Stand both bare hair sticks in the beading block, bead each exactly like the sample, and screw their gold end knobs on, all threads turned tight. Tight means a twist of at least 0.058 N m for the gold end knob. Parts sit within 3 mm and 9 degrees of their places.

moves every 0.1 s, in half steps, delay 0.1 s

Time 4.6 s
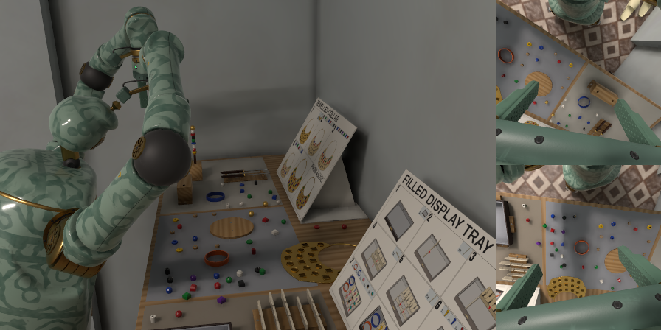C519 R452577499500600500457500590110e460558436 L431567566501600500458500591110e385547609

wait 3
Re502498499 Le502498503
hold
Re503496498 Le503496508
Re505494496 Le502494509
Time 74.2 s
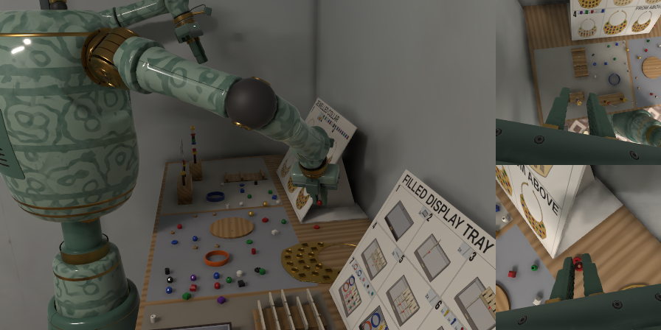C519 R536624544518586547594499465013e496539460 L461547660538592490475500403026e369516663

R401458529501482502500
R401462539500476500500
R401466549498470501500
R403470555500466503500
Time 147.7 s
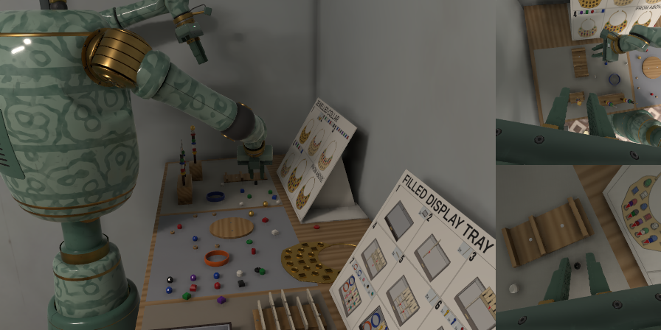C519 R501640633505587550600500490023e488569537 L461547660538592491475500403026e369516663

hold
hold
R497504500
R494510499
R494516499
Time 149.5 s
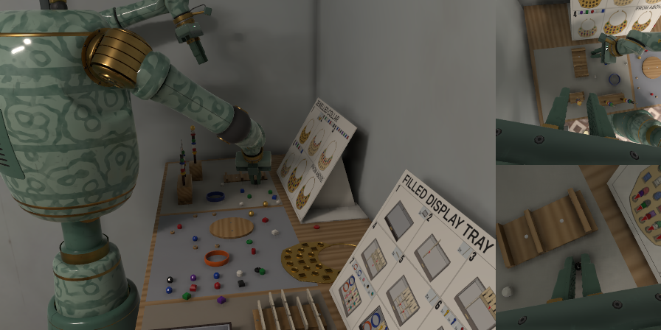C519 R499644633505587550600500490010e486571538 L461547660538592491475500403026e369516663

R479456496500498500500
R459446489500494500500
R439440484500492500500
R425436482500490500500
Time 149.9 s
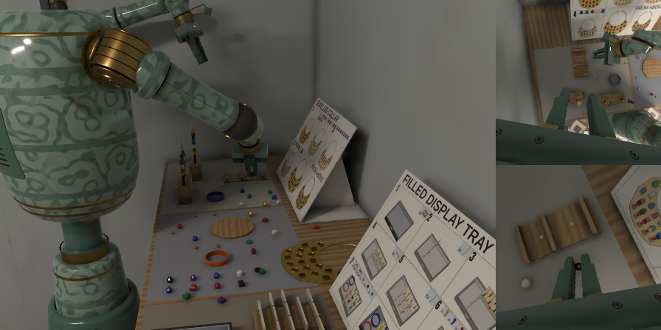C519 R495635632504587550600500492010e490568534 L461547660538592490475500403026e369516663

R418436480500488500500
R416438480500488500500
R414438478500488503500
R413438479500486503500
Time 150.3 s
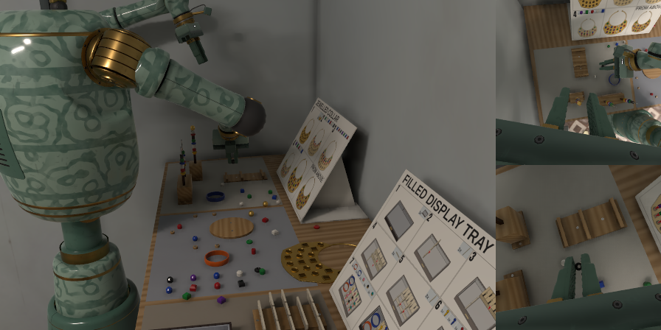C519 R479622628501586550600499500010e495564529 L461547660538592490475500403026e369516663

R413438479498486501500
R413440479498486501500
R414440481500488500500
R416444480498488501500
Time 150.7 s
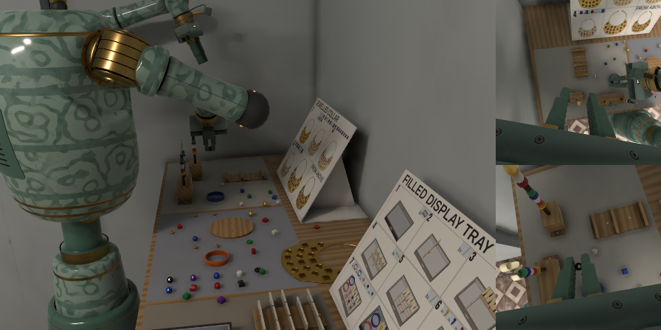C519 R461609623496586550600500509010e497560531 L461547660538592490475500403026e369516663

R422446482498490501500
R436458484498494501500
R450472488500496500500
R469488493
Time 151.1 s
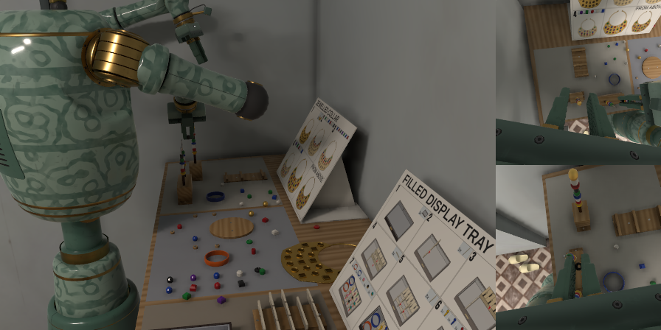C519 R446599619493587550599500515010e496556536 L461547660538592491475500403026e369516663

R483500495
R493504498498498501500
hold
hold
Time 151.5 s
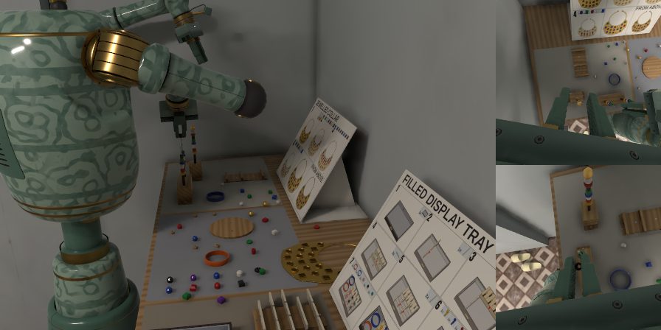C519 R441598619492587549599500517010e496556538 L461547660538592491475500403026e369516663

hold
R499500508
R499502518
R497504525
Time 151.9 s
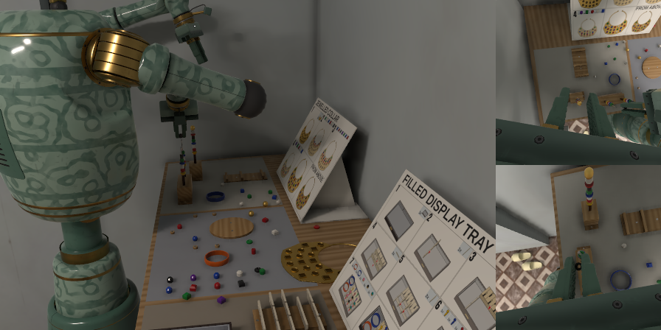C519 R441598619492587549599500517010e495556538 L461547660538592491475500403026e369516663

R497506522
R498508514
R499510506
R500512500
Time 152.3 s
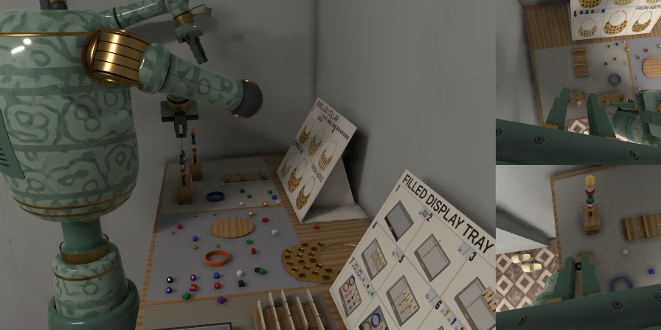C519 R441600624492587549599500517010e493557541 L461547660538592491475500403026e369516663

R499516498
R499528498
R499540498
R499538498
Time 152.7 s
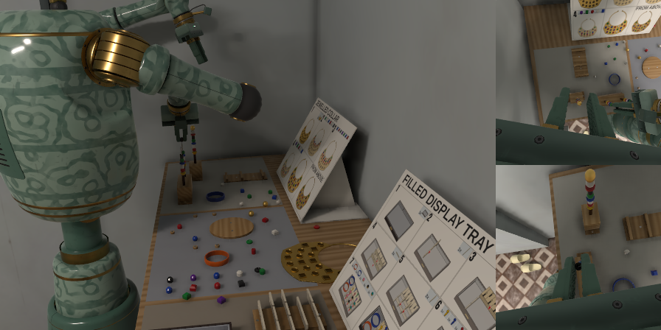C519 R441603624492587549599500517010e492559541 L461547660538592491475500403026e369516663

R500526500502500499513
R499514498
hold
hold
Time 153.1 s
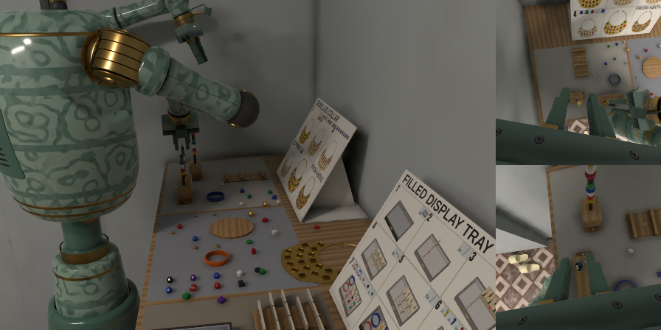C519 R441610624492587549599500517023e491562540 L461547660538592491475500403026e369516663

hold
hold
R502488499
R500476497
R501456494
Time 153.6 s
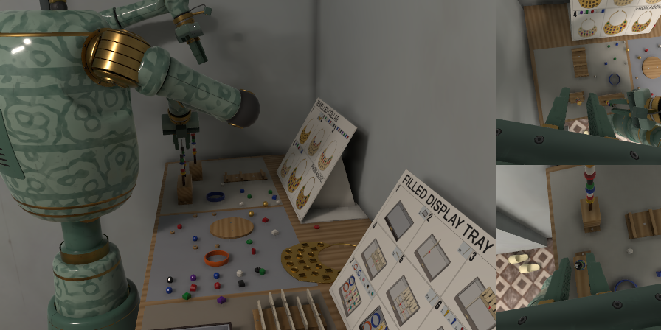C519 R441608624492586550599499517023e491562539 L461547660538592491475500403026e369516663

R505442486498502501503
R517434466
R534438446498504501500
R548458425497506500500
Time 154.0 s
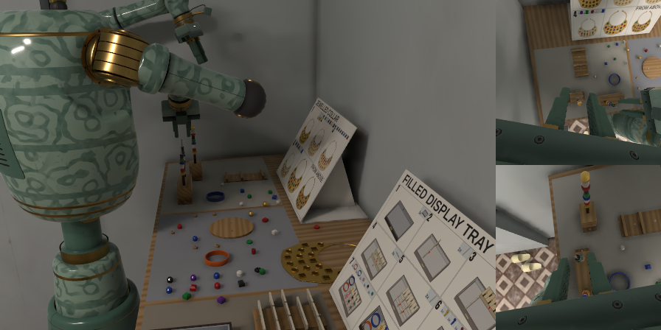C519 R444596619492587549599500516026e495556538 L461547660538592490475500403026e369516663

R555480411497508500500
R559498403497510500500
R559508400494510499500
R559514400494510499500
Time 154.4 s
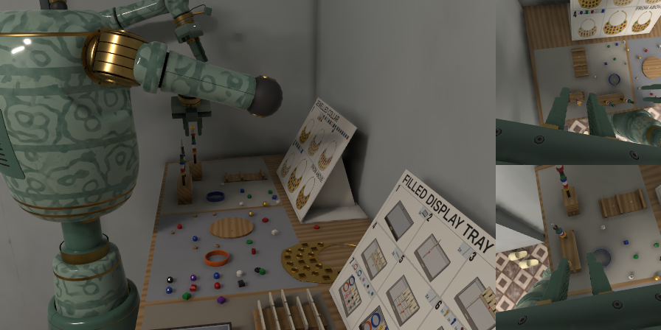C519 R455593600495587548600500509026e504551521 L461547660538592490475500403026e369516663

R559516400494510499500
R559518400494510499500
R559518400496510501500
R558518402496512501500
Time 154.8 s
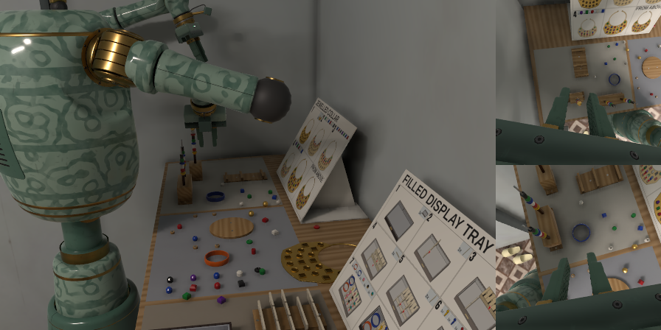C519 R468596580499589546600500502026e507548496 L461547660538592490475500403026e369516663

R558516402494512499500
R559516403494512499500
R559518403494512499500
R559518403494512499500
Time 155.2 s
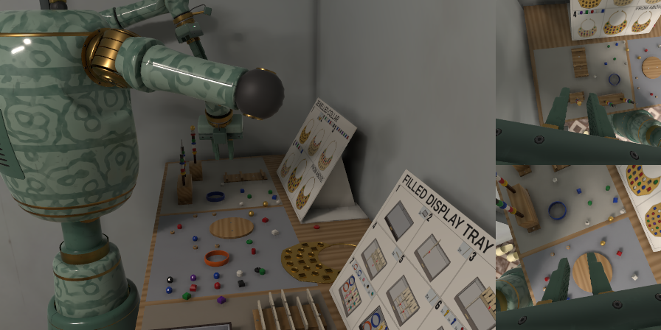C519 R480600559502590543600500494026e501540469 L461547660538592490475500403026e369516663

R558516402494512499500
R555518401496514501500
R551518399496514501500
R547520397496514501500
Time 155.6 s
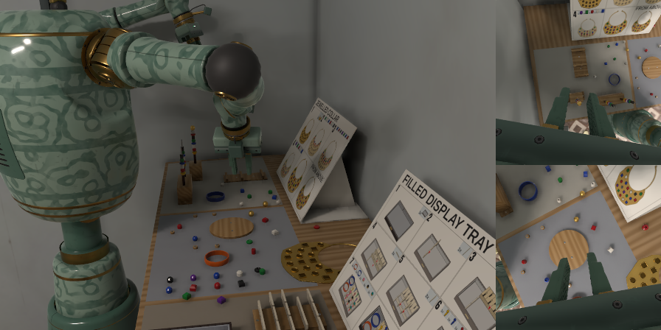C519 R492604539506591540599500484026e490527451 L461547660538592490475500403026e369516663

R543522396496512501500e444450455
R536524393496512501500
R527524392496514501500
R521526390494514502500
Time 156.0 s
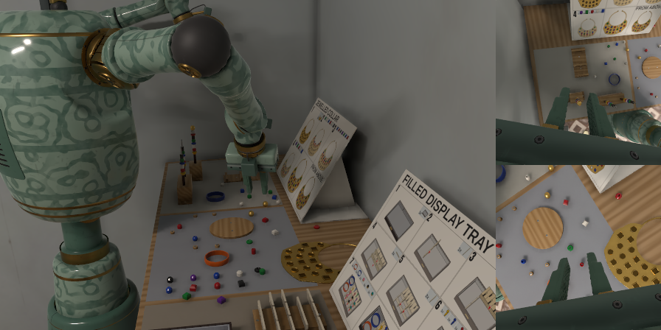C519 R501609517509592537597500475026e478515441 L461547660538592490475500403026e369516663

R513528391494514502500
R509530391496512501500
R505530389496512501500
R504530388496512501500e478484492
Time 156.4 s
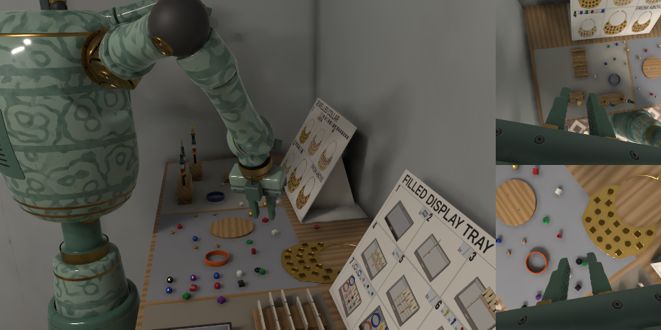C519 R503615494512594533594500466026e471507438 L461547660538592491475500403026e369516663

R504530388496514501500e473498485
R502530389496512501500e466514479
R503530386494512502500e455530472
R502530389494512502500e447540468
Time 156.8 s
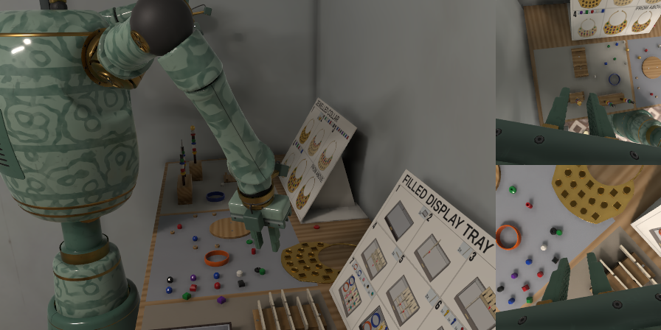C519 R504622470514595529590500457026e465506435 L461547660538592490475500403026e369516663

R501532390496512501500e453542473
R498532390497510502500e461542480
R499532389497510502500e466548483
R503532391496510501500e472552487
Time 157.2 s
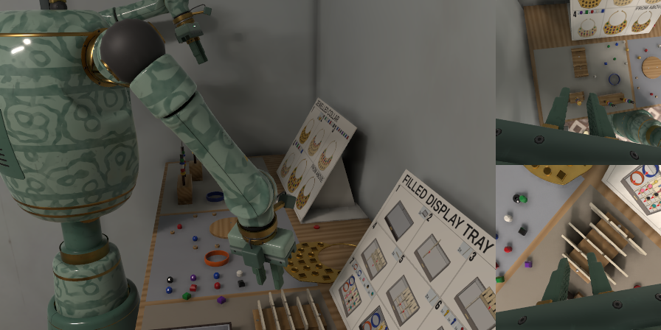C519 R504628447514596526587501450026e455515429 L461547660538592491475500403026e369516663

R506530391496508501500
R508526397497508502500
R514522408497508502500
R525512435496506501500
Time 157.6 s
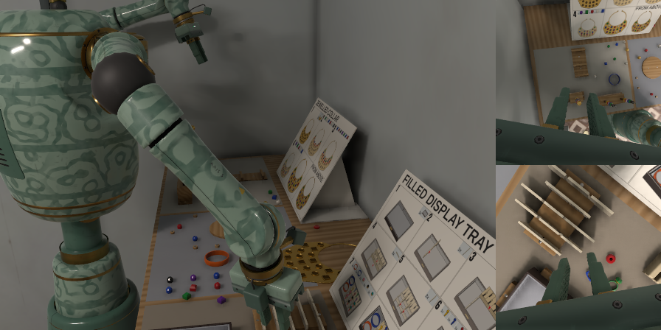C519 R507635423515596523583501444026e451529428 L461547660538592491475500403026e369516663

R535504460
R536510482497502500500
R532520495498502501500
R521522501e506540508
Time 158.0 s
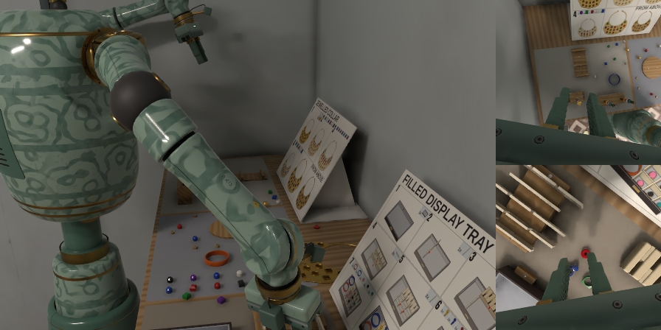C519 R513637417515596522582500442026e456534429 L461547660538592491475500403026e369516663

R510522503e482546504
R500516500e478534502
hold
hold
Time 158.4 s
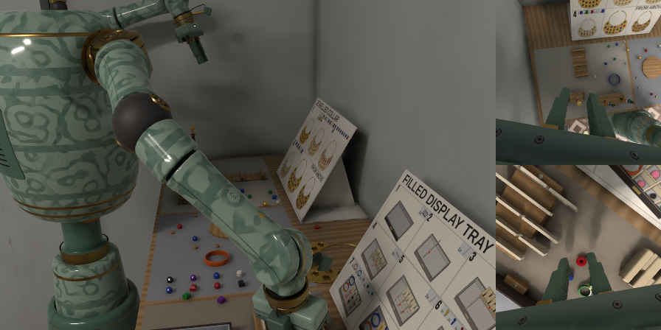C519 R515640417515596522582500442026e455542431 L461547660538592491475500403026e369516663

hold
R500504500
R502510499e498518504
R503518498e493534508
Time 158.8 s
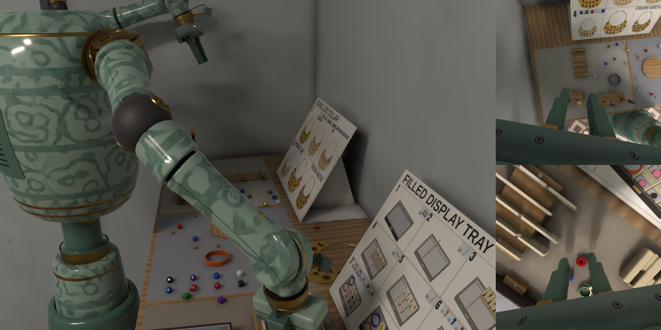C519 R515641417515597521582500442026e455542431 L461547660538592491475500403026e369516663

R502522499e487540510
R500520500e495532509
R500514500500500500487e496518508
hold
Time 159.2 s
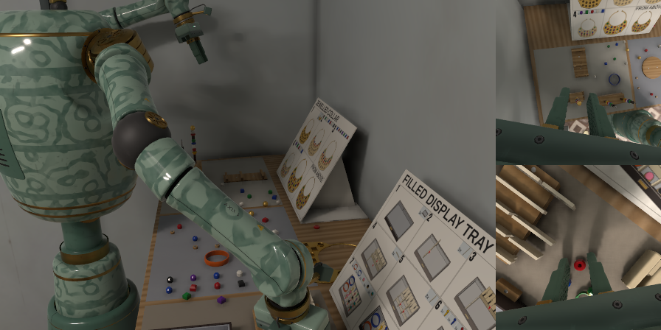C519 R515645417515596522582500442025e454550432 L461547660538592491475500403026e369516663

R498502501
hold
R498500501
R498492501
R500478503e487486493
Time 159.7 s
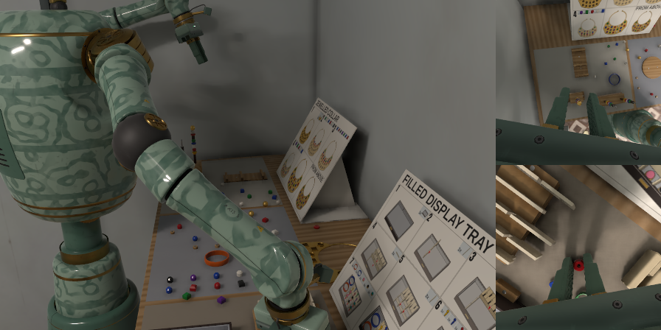C519 R515645417515597521582500442016e454551433 L461547660538592491475500403026e369516663

R506452511e479472486
R508432524499502498500e476452478
R514420547e476438478
R519418569500500500500e485430484
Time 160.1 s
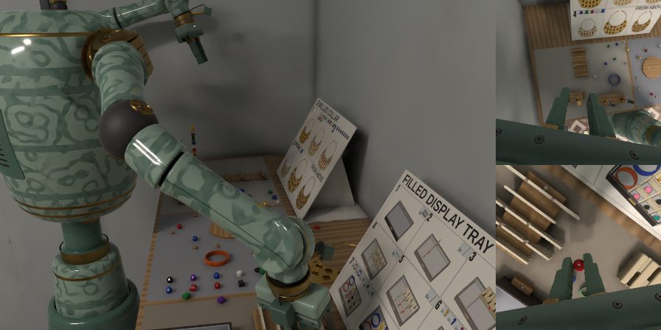C519 R516635421516597521581499442016e450544430 L461547660538592491475500403026e369516663

R516428592
R507442606
R500456617
R497464619
